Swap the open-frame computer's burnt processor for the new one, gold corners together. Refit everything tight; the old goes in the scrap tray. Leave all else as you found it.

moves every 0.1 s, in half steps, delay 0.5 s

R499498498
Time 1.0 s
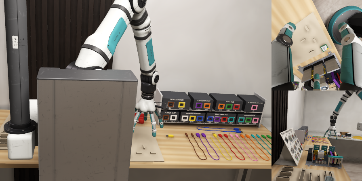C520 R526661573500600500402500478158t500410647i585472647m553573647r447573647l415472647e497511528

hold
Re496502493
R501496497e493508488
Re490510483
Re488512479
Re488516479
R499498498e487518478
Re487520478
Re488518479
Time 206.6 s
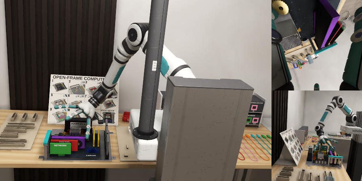C520 R433675585439566457447425461158t500382626i613463629m570596629r431595629l387464629e512550569

R526498496
R530500496
R531500498t500495497
R531500501t500492495
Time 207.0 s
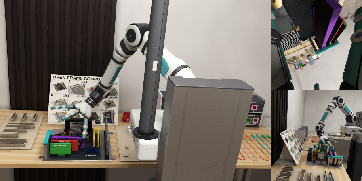C520 R430675582439567457445426462158t500382627i613463629m570596629r431595629l387464629e510550567

R530502503t500488492
R525502504t500485489
Rt500481485
R519502501t500478482
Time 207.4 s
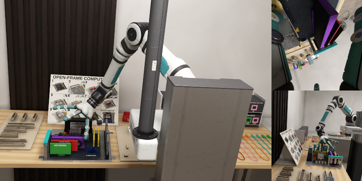C520 R433675582438566457447425460158t500390632i613463629m570596629r431595629l387464629e511548567

Rt500476479
Rt500475477
Rt500473475
Rt500472473
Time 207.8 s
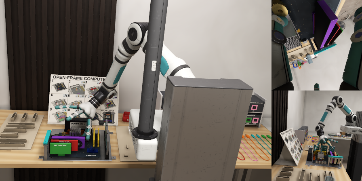C520 R435675583437565457449424460158t500396637i613463629m570596629r431595629l387464629e513549569

R521506500t500471472
R524506502t500470470
R526506505t500470469
R528508509t500469469
R524508509t500469469
R505498509t500483481
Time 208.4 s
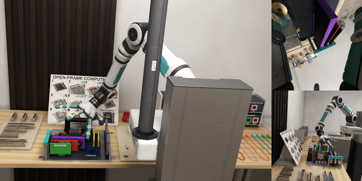C520 R435674583437564456450423460158t500393633i613463629m570596629r431595629l387464629e513549569

R496498505t500497497
Rt500501500
Rt500502501
R502498499
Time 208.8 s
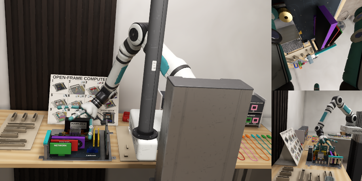C520 R438675586438566457447425461158t500381626i613463629m570596629r431595629l387464629e514549570

Rt500501501i499500501m499499501r501499501
R502490499t500505504i495501503m497496503r503496503l505501503
R503478498t500508507i492503505m495493505r505493505l509502505
R507468500502512499500t500511509i489504507m493491507r506491507l511503507
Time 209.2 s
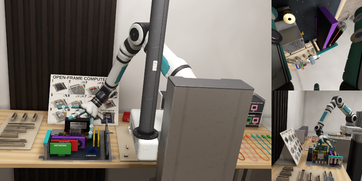C520 R437675586439567457445426462158t500382627i613463629m570596629r431595629l387464629e514549570

R510464501503530494500t500511508i489504507m493491507r507491507l511503507
R516462504506540487500t500511508i489503508m493491508r507491508l511504508
R524464509509540481500t500511507i490503507m494492507r506492507l510504507
R533470517510540473500t500510507i490503507m494491507r506491507l510504507
R543478526510542466500t500510506i489504506m493491506r507491506l511503506
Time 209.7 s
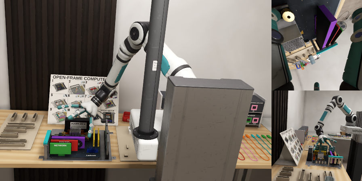C520 R437672586439567458444426463158t500388632i606465633m566590633r434590633l394465633e515545568

R547486528508538465500t500508504i489504504m493490504r507490504l511503504
R547494528503530470500t500508502i489504503m493490503r507491503l511503503
R544498528503526473500t500507501i491503501m494492501r506492501l509503501
R545496529502526471500t500505500i491503500m495493500r505493500l509503500
